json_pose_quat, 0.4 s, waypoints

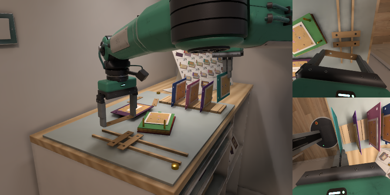R 397 1 152, -11 1 -99, 99 2 -11, 4. L 563 467 72, 0 1 -100, 14 99 1, 104. Base. Camera 94 936 335, 59 -76 -29, -79 -61 0
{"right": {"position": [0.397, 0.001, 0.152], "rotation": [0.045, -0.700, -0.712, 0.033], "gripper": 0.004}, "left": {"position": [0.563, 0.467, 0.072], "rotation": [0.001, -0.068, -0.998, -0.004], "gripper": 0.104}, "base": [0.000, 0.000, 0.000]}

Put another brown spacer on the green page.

{"right": {"position": [0.394, 0.023, 0.162], "rotation": [0.190, -0.759, -0.608, 0.136], "gripper": 0.000}, "left": {"position": [0.540, 0.420, 0.095], "rotation": [0.002, -0.282, -0.959, -0.001], "gripper": 0.098}}
